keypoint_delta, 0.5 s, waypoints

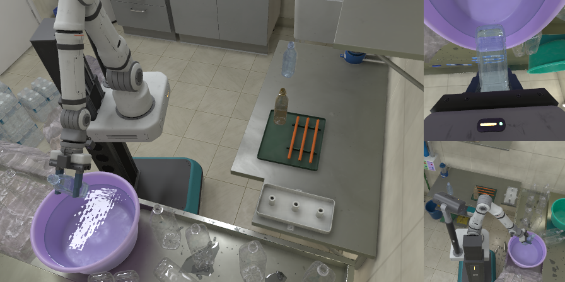R -510 882 541, -18 63 -75, 97 0 -23, 50. Camera 1892, -6 78 63, 100 8 0

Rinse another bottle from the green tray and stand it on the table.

R494569475505500500496500502
